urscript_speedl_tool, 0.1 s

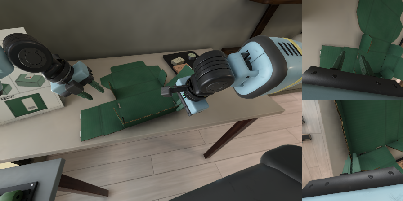R 106 348 278, -13 95 30, -36 -32 88, 2. L -213 313 317, 29 91 30, 85 -39 35, 44. Base. Head -17 48. Camera 394, 0 74 67, 100 0 0

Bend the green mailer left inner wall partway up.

speedl(in_tool([0.000, 0.000, 0.000, 0.00, 0.00, 0.00]), a=5) # right
rq_move(255) # right
speedl(in_tool([-0.130, -0.134, -0.110, -0.82, -0.29, -0.10]), a=5) # left
rq_move(154) # left
set_base([0.000, 0.000, 0.00])
set_head([0.00, 0.00])
